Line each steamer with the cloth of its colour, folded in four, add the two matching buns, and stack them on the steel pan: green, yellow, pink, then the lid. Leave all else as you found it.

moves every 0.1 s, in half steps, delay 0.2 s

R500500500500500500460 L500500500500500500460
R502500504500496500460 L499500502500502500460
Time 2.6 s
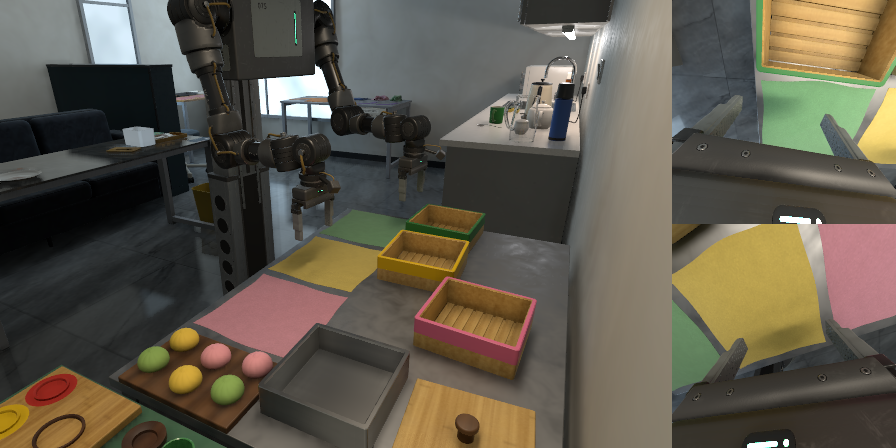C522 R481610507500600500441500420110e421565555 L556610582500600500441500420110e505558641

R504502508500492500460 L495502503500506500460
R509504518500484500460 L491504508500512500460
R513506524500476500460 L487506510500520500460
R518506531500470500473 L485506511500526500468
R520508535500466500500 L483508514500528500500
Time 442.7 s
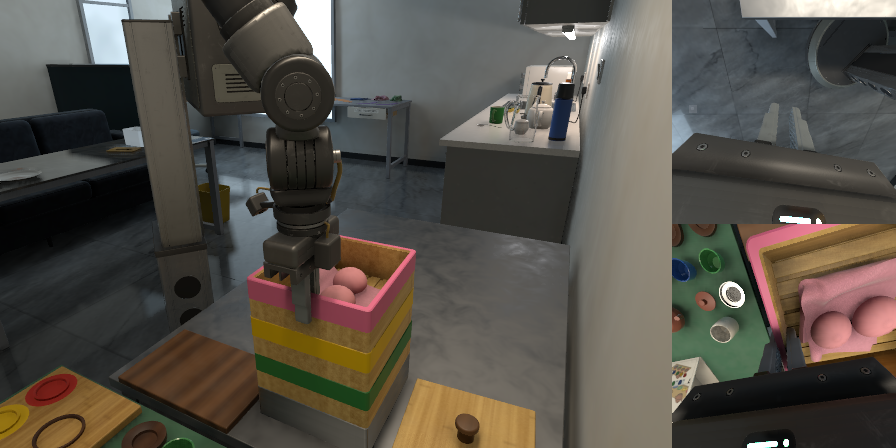C522 R488583371501600501544498590009e454461366 L463584619499600500436499423016e436491668

R500500500500500500519
hold
hold
hold
hold
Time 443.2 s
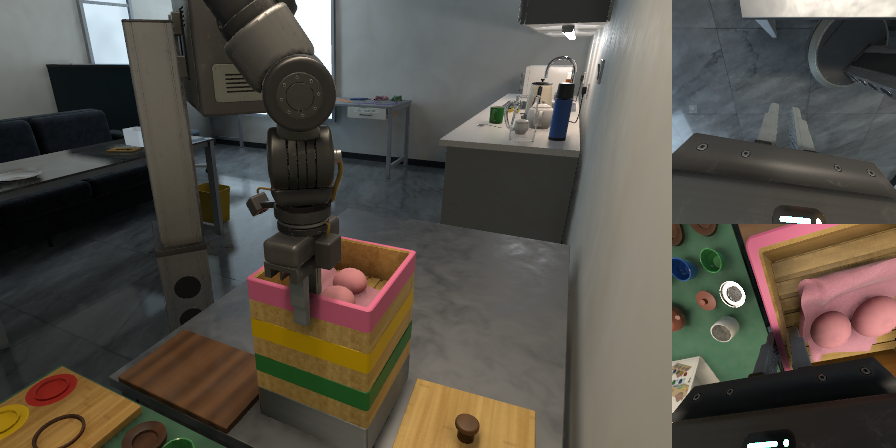C522 R488583371500600501544499590028e455461366 L463584619499600500436499423016e436491668

hold
hold
R500490503
R500478503
R498460501
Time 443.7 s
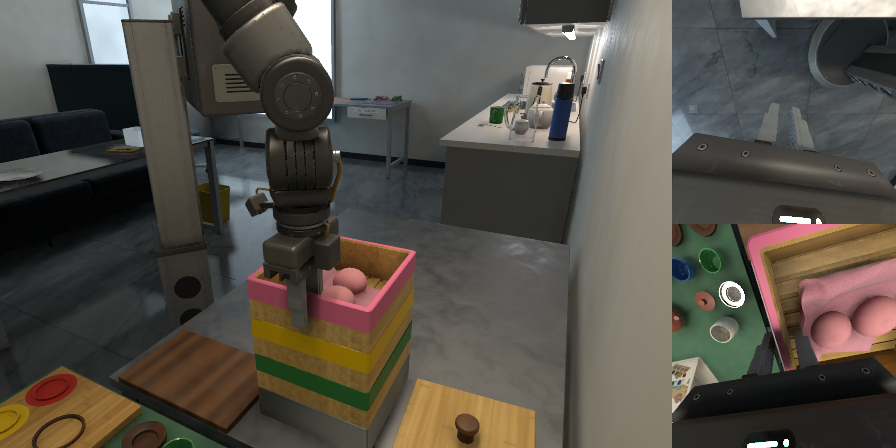C522 R488582371501600501544498590028e454460366 L463584619499600500436499423016e436491668

R504446499
R523444494498500501500
R547452488
R577470484498500501500
R600488483e564516489
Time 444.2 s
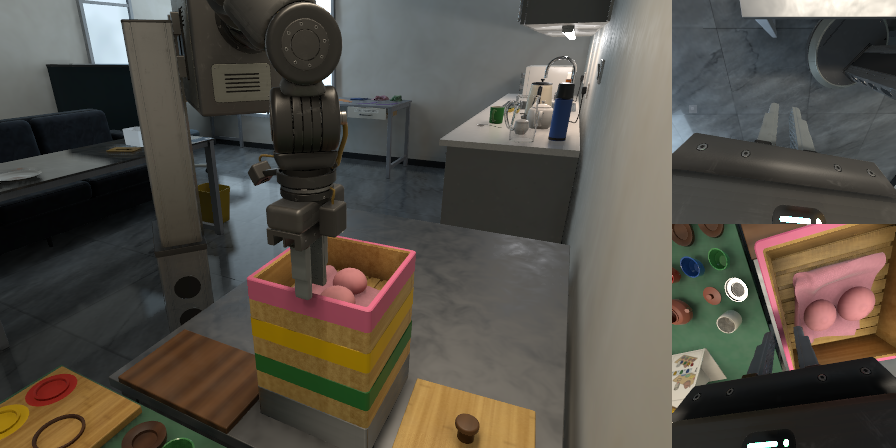C522 R493570370500600501544499590028e455451369 L463584619500600500436499423016e436491668

R609502488500498500500
R612508492500496500500
R606510494
R602512499499496498500
R590518499499496498500
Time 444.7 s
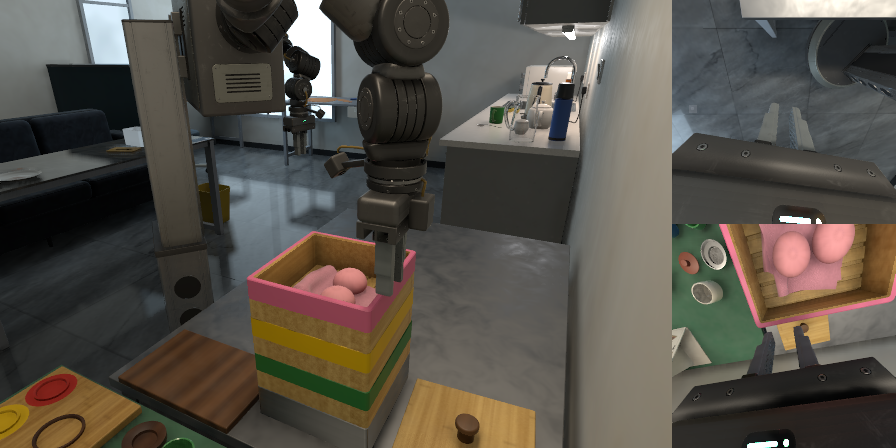C522 R521569367500600500542500591028e475458367 L463584619500600500436499423016e436491668

R580528497500496500500
R573554495
R566578495499498498500
R547594495
R529598497497498500500
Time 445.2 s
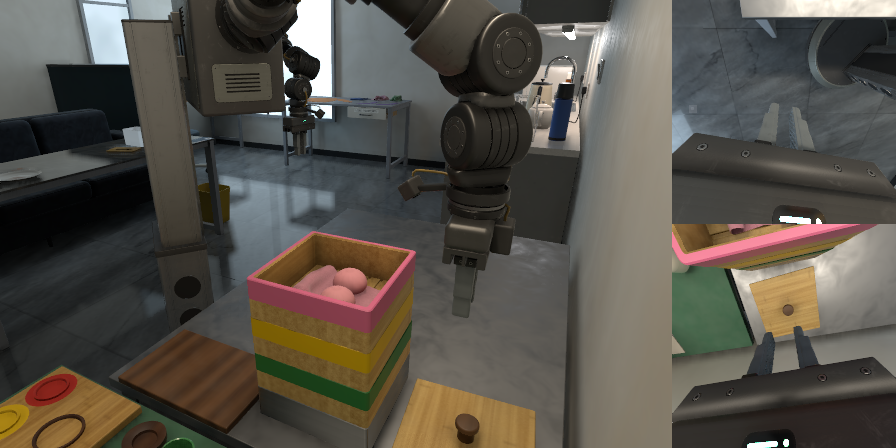C522 R542581366500600501540499592028e494472368 L463584619500600500436499423016e436491668

R512598498
R502594499
R497580500
R497566500
R499546498
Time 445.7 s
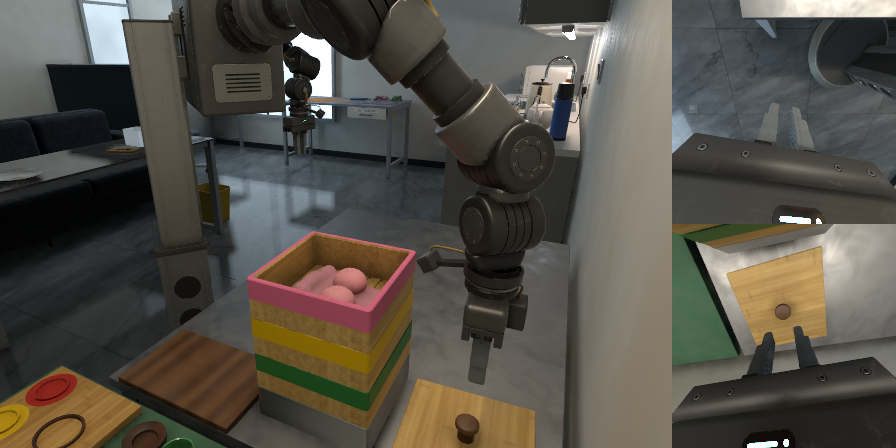C522 R546606366499600500539500592028e506488373 L463584619500600500436499423016e436491668

R500526500
R500512500
hold
hold
hold
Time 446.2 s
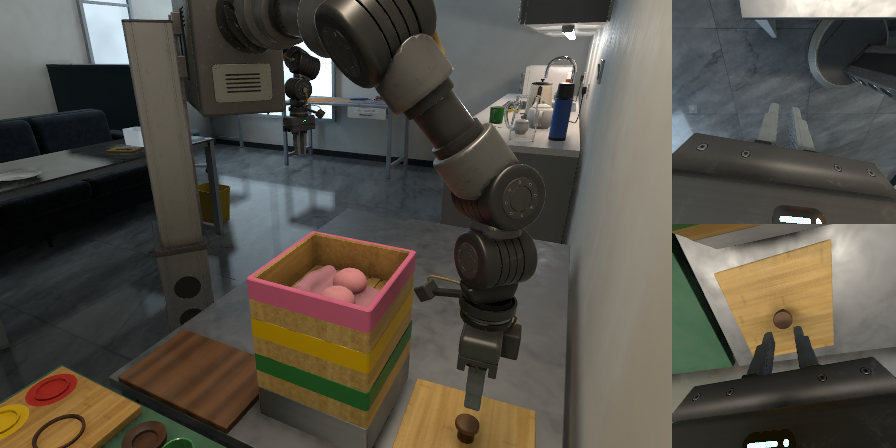C522 R546613366500600500539501592028e509493374 L463584619500600500436499423016e436491668

hold
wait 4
R499504498502500499522
R499512498
R499522498
R497530500
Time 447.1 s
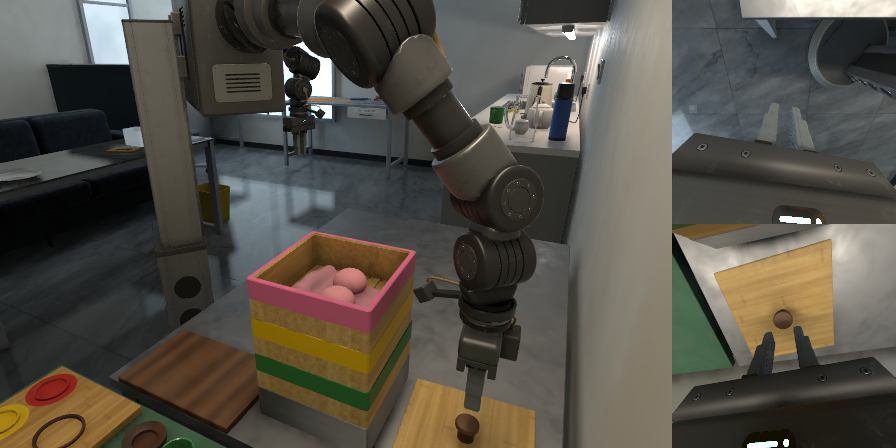C522 R546614366500600500539500592030e509494374 L463584619500600500436499423016e436491668

R497534500
R498536501
R500536500
R500536500
R500534500500500500500
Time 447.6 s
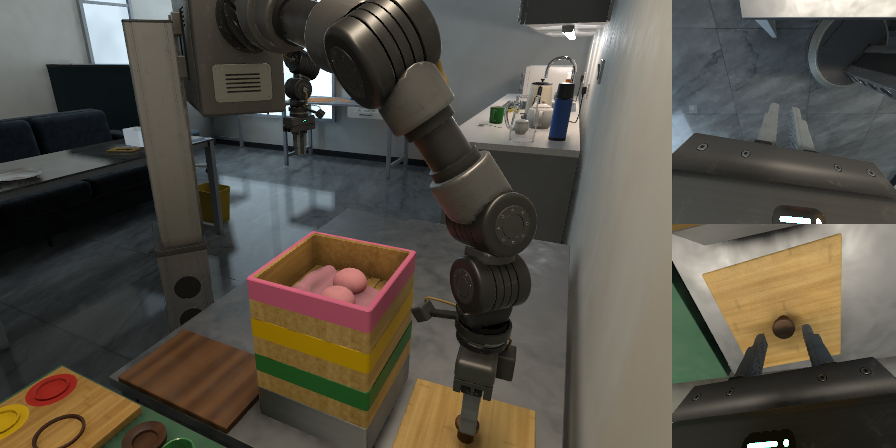C522 R546624366500600500539500592050e512501377 L463584619500600500436499423016e436491668

R500532500
R500524500
R500514500
R500506500
hold
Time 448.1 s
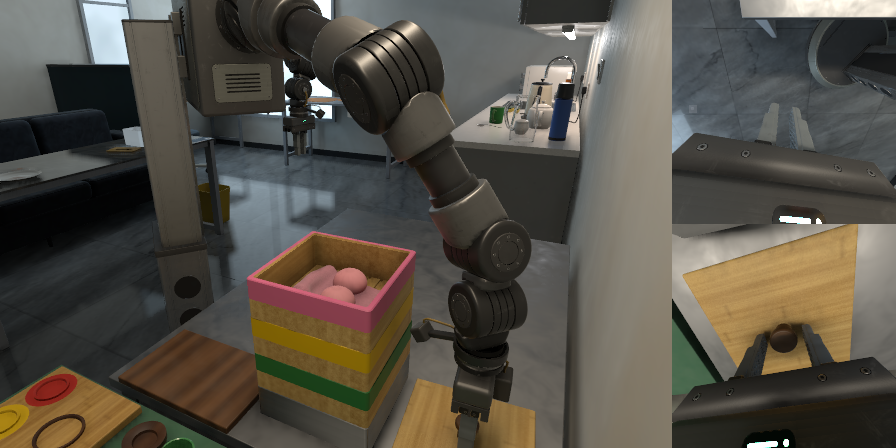C522 R546630366500600501539499592050e513508380 L463584619499600500436499423016e436491668

hold
hold
R500500500500500500460
R500500500500500500460
R500500500500500500460
R498500501500500500466
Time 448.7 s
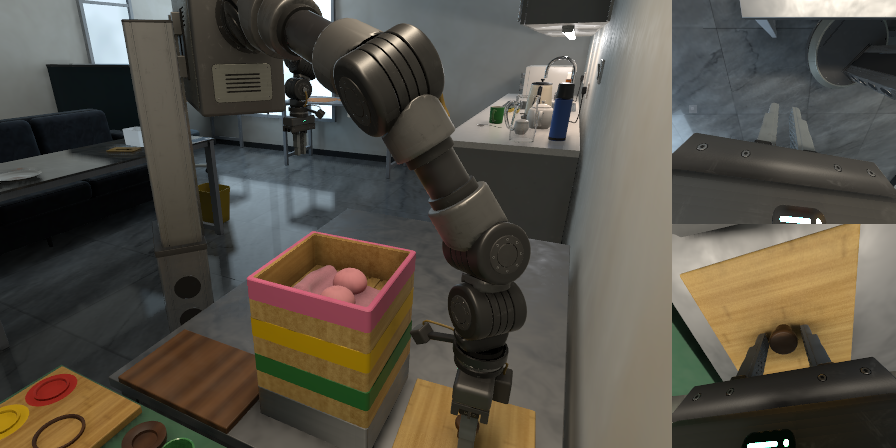C522 R546631366500600500539500592033e513508380 L463584619499600500436499423016e436491668

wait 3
R500500500
hold
hold
R500496500
R500490500
R502476499
R502464499
R503454500
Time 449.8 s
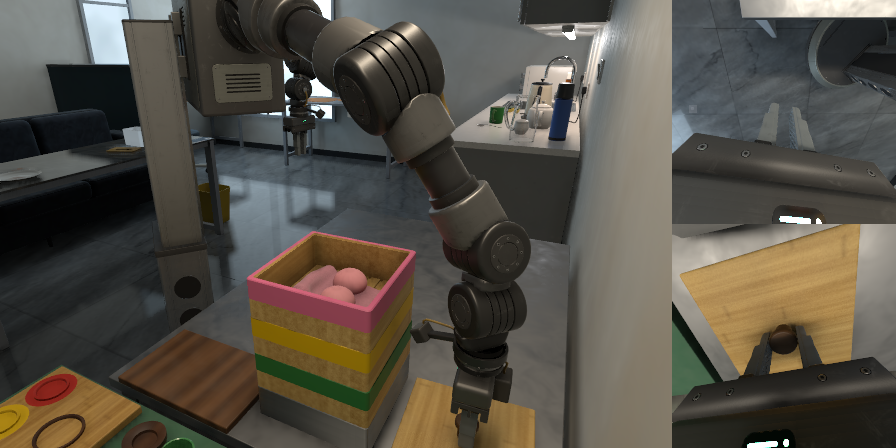C522 R546629365500600500539500592033e513506379 L463584619499600500436499423016e436491668

R503442500
R502432499
R502424499
R500420500
R500420500
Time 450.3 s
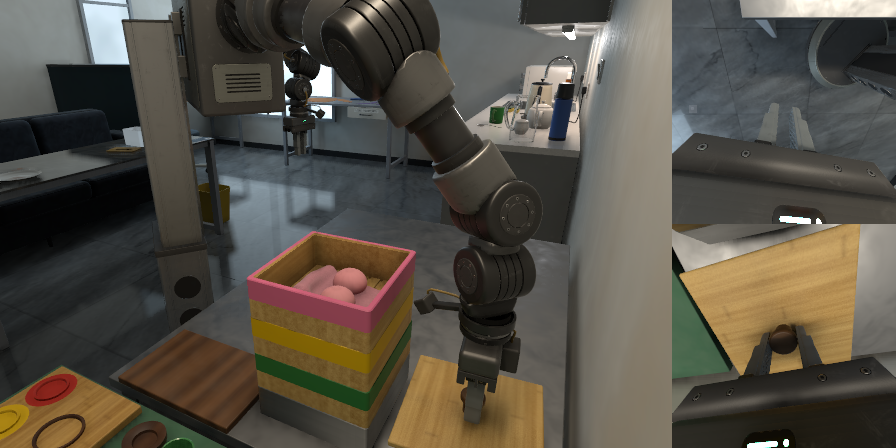C522 R546612365500600500539500592033e509494374 L463584619499600500436499423016e436491668

R500420500
R501420502
R500422500e469462487
R500422500e467468488
R498420501
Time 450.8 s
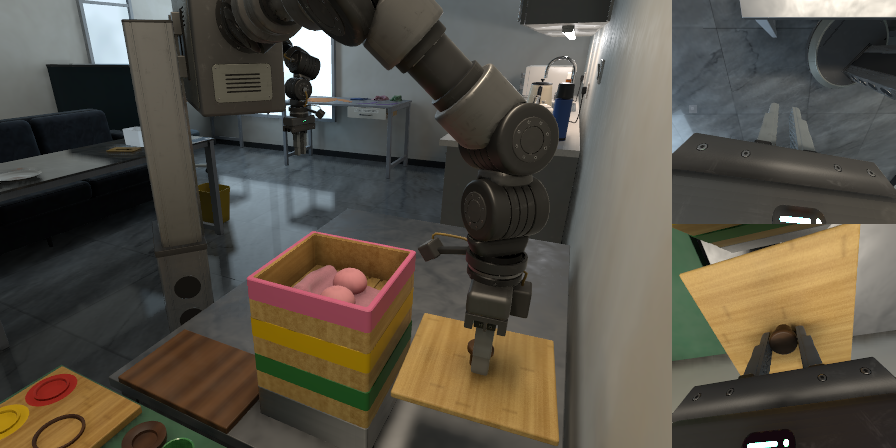C522 R547593365500600500539500592033e501480370 L463584619499600500436499423016e436491668

R498418501
R497418503
R494416505
R488426507
R478440510500502500500
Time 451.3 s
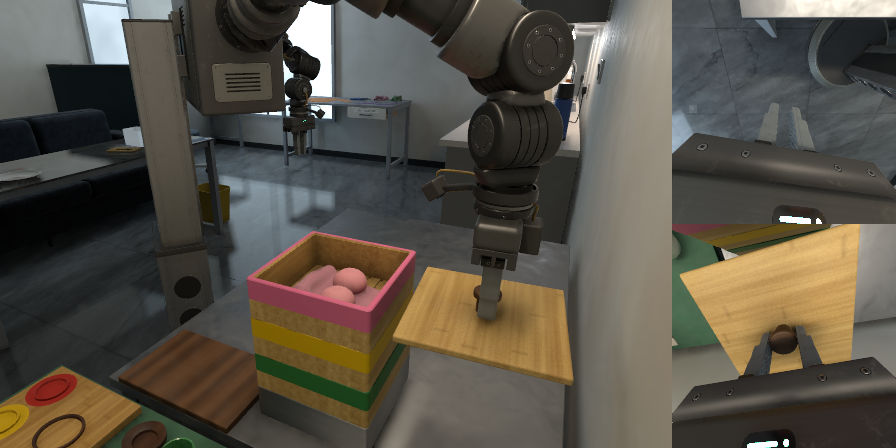C522 R546572365500600500539500592033e492471368 L463584619499600500436499423016e436491668

R456458523
R437470533501504502500e444470494
R429480540e438474494
R428488541500502500500
R428496541500502500500
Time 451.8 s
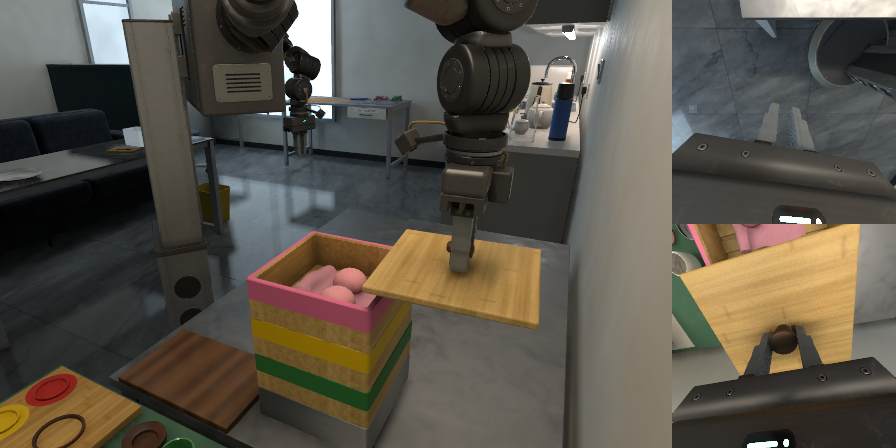C522 R534561372500600500541500591033e480463366 L463584619499600500436499423016e436491668

R429500540
R431500538501502502500
R432502537501504502500
R432502537
R432502537
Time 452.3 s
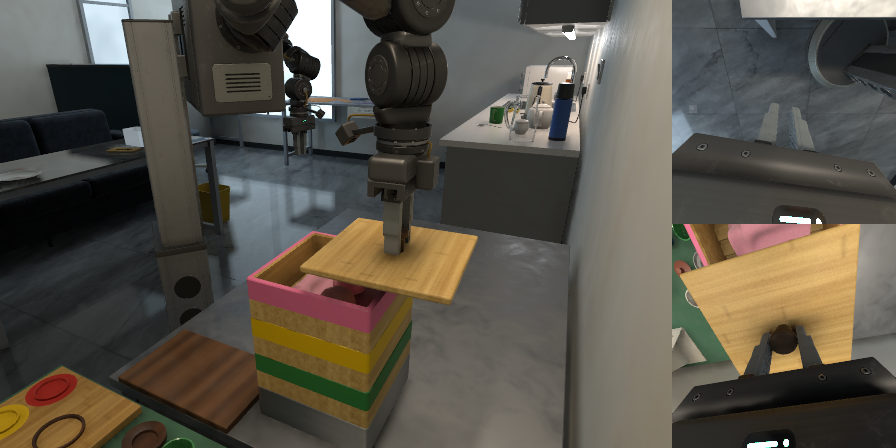C522 R515561382500600500543500590033e467457367 L463584619499600500436499423016e436491668

R438504535500502500500
R446506529e463500502
R460508520e476506502
R474510513
R488512507
